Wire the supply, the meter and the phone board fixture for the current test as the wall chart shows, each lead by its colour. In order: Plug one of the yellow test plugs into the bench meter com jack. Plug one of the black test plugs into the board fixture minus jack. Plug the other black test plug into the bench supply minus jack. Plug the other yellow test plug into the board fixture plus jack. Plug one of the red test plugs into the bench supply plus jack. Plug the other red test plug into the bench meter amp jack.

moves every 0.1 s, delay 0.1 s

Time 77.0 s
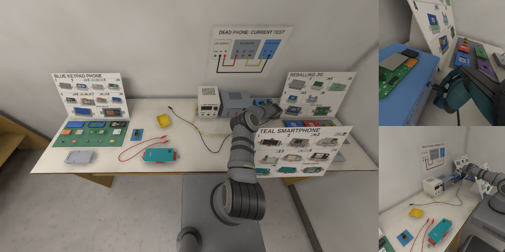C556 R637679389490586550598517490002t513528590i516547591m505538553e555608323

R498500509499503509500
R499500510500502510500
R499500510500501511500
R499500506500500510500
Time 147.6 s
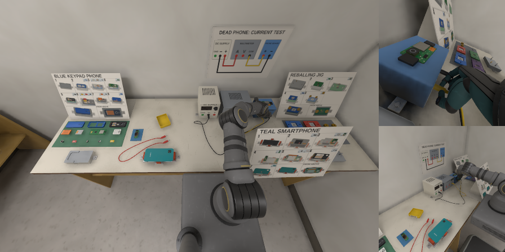C556 R624678389499592540599506489000t510530590i516549593m506538552e543603324

hold
hold
Rt504512494i502487491
Rt504514492i502485489m500500501
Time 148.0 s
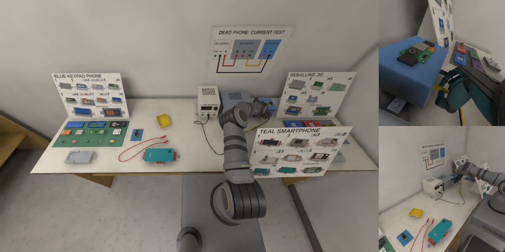C556 R624678389499592540599506489001t511530590i517548593m506538552e543603324

Rt503512494i501488492
Rt501504499i501495498m500500501
R500500501t500499500i500501500m500500499
Rt500498500m500500499
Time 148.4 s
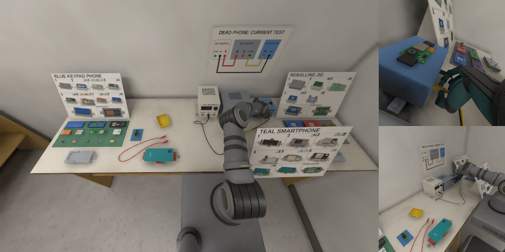C556 R624678389499591540599506489001t510530590i517549593m506538553e543603324

Rt501497500i500502500
Rt500497500i500503500
R500500500t500496500i500505500
Rt500498500
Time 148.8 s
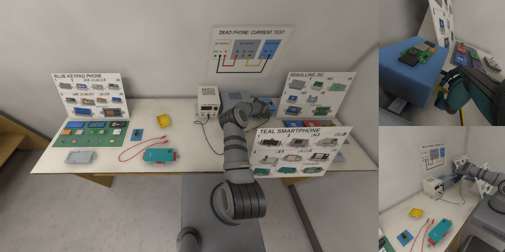C556 R624678389499591540599506489005t510527590i516552593m506538552e543603324

Rt502499500i500503499m500499504
Rt503500500i499500499m500498506
Rm500498506
Rt502500500m500500505
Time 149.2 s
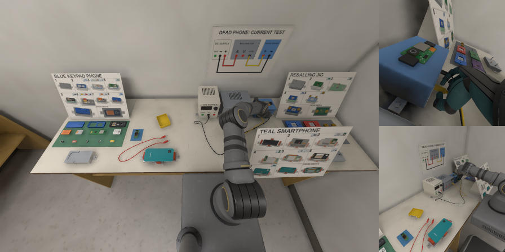C556 R624678389499591540599506489008t512525590i516555592m506536556e543603324

Rm500501505
Rt501500500
hold
hold
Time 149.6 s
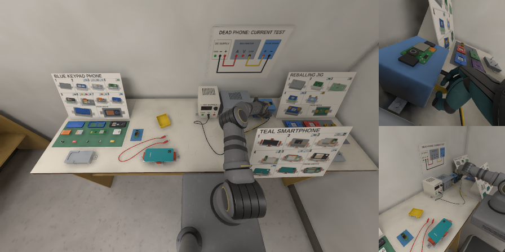C556 R624678389499591540599506489008t514525590i515554592m506537562e543603324

R500497498t500495500i499505499
R499493496
R491485490500501499500i499504500
R482480484501504498500
R469479478503509497500
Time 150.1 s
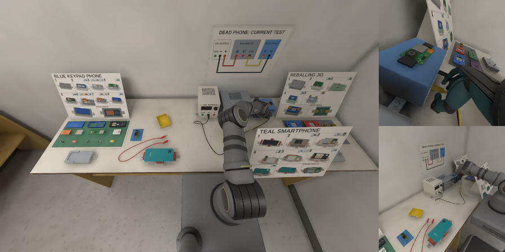C556 R623676388499591540599506489014t514521590i514559591m506537562e542601324

R458482475505514496500
R450486474506518495500
R446489475507520494500
R444492477507521493500
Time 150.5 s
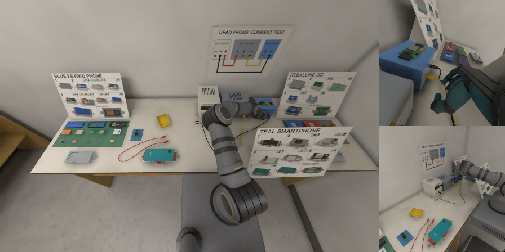C556 R610670380509589544597503475015t514520590i514559592m506537562e526597321

R444494478507521493500
R446495480507520493500
R451496482507518493500
R457498485505515495500
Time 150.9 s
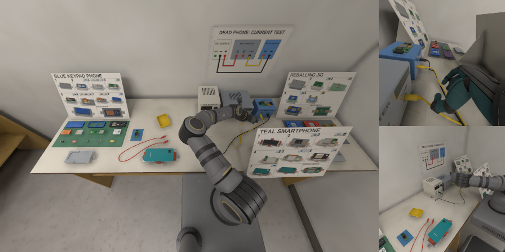C556 R594669374525585547589499455015t514520590i514559592m506537562e504605313

R463499488504511496500
R471500490e479517479
R478500493e484510483
R487500495
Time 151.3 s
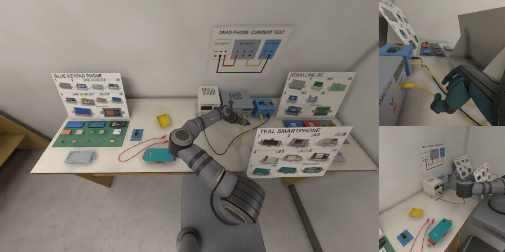C556 R583668370534581548584498445015t514520590i514559592m506537562e493613305

hold
hold
hold
hold
B500504500
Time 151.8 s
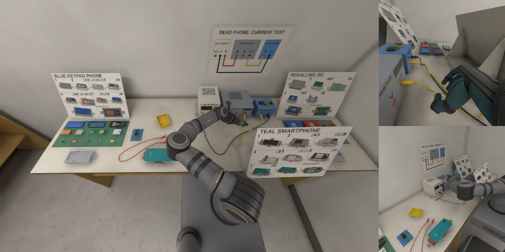C556 R580668369534581548583497445015t514520590i514559592m506537562e491614302

B500515500
B500530501
B499544501
B499553501
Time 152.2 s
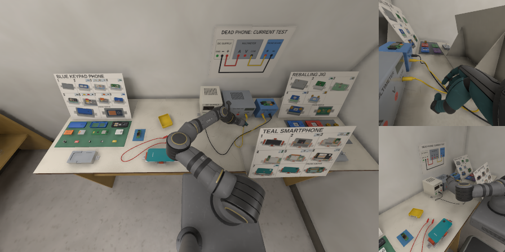C555 R577664372534581547583498444015t514520590i514559592m506537562e487610306

B499557501
B500555501
B500547500
B500535500
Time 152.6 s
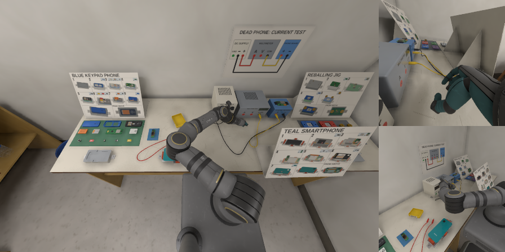C555 R577665372534581548584497446015t514520590i514559592m506537562e489611304

B499519500
hold
hold
hold
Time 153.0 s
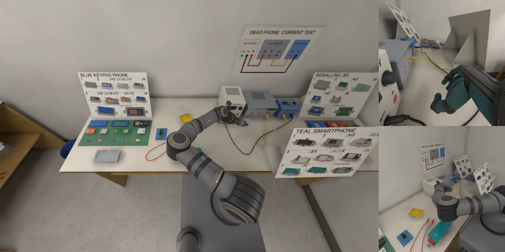C555 R579664374534581548584497445015t514520590i514559592m506537562e491610307

hold
hold
hold
R501493500501499501500
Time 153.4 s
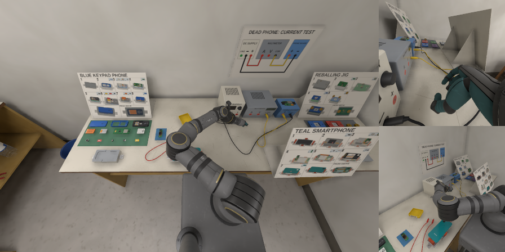C554 R577666373534581548583497445015t514520590i514559592m506537562e488612306

R501486499502497502500
R501484498505494505500
R502488496508491508500
R501500494512489511500
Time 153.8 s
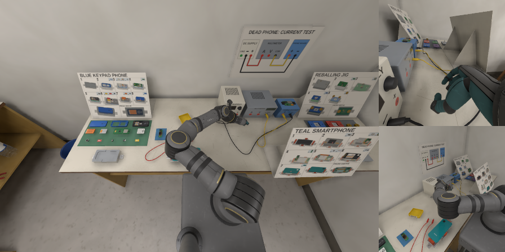C554 R577663373530581551585501448015t514520590i514559592m506537562e487608305

R500512492515489513500
R498524489517490514500
R493530487518493513500
R479526489519497510500
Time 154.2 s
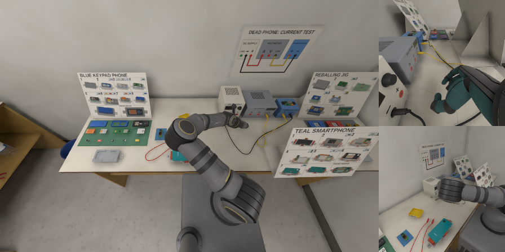C554 R576667371512574566589521460015t514520590i514559592m506537562e492592306

R462520492520501506500
R448511494517505501500e502484489
R441507494513508498500e481498484
R436503492507511496500e481498483
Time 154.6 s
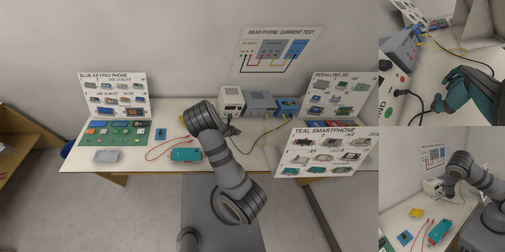C554 R565673369508561579587534465015t514520590i514559592m506537562e506574308

R434502489503514495500
R432502486499516495500
R430502484496518496500
R429503484494518496500
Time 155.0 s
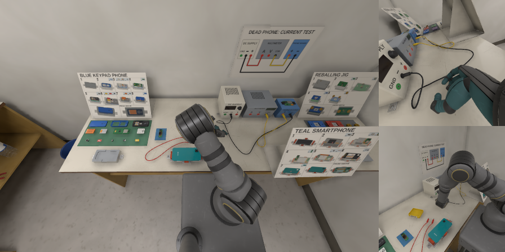C554 R545673366523556580584531455015t514520590i514559592m506537562e502573303

R429503484493518496500
R429503484493517495500
R429501484493517495500
R429500483493517495500
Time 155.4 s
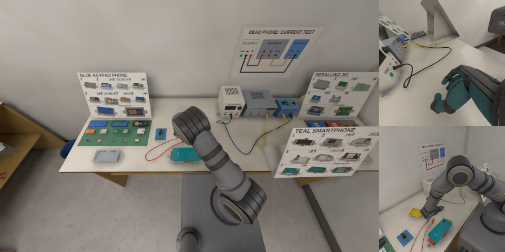C554 R523674361540559570575523438015t514520590i514559592m506537562e500576304

R430498483493517495500
R431497484493516495500e487541512
R432496485493516495500e488549513
R440499488492516495500
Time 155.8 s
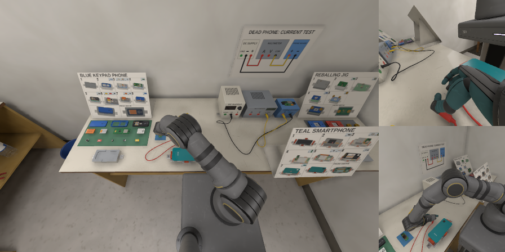C554 R501674355554562557564514424015t514520590i514559592m506537562e494586306

R452505492491516496500
R470510496491513498500
R487514501492509499500
R499514504495506500500
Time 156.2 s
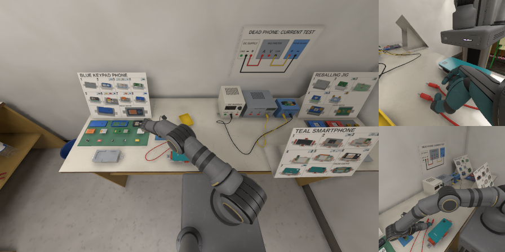C554 R487675351565564541551503414015t514520590i514559592m506537562e491604309

R504511505497503500500
R505507504
Re505504503
hold
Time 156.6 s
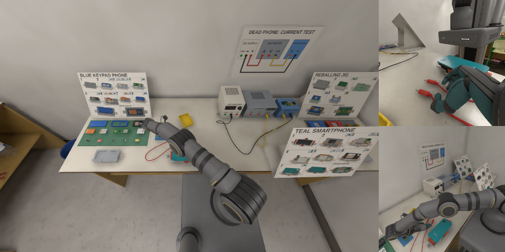C554 R487678352566566536548500412015t514520590i514559592m506537562e492613310

R502500501
hold
hold
hold
R505500505
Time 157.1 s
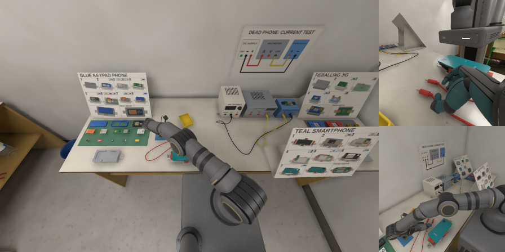C554 R488679353566566536548500412015t514520590i514559592m506537562e493613311

R509500509500501501500
R515502515500502501500
R519505519
R518510517500502500500
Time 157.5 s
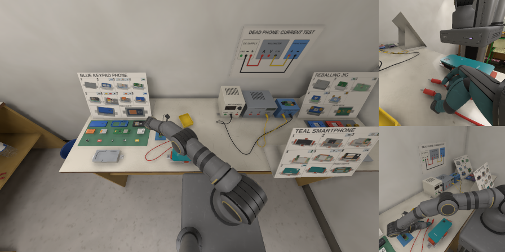C554 R490679355566566535547500412015t514520590i514559592m506537562e494614312

R515513512500502500500
R510513506
R506510502
R504507499
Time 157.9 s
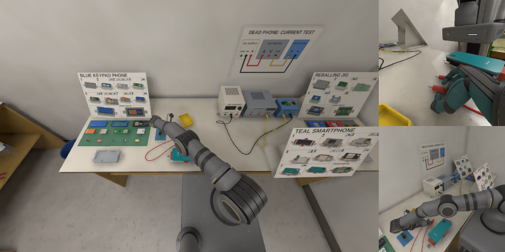C554 R494683359567566534545500411015t514520590i514559592m506537562e496620313

R504505495
R504504494
R504503494
R503502496
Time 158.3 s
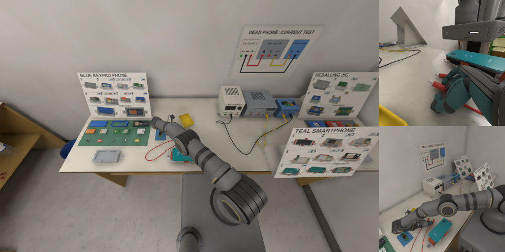C554 R495685358567566534545500411015t514520590i514559592m506537562e497619314

R502502498m499500501
hold
R501501500
Rm500500502
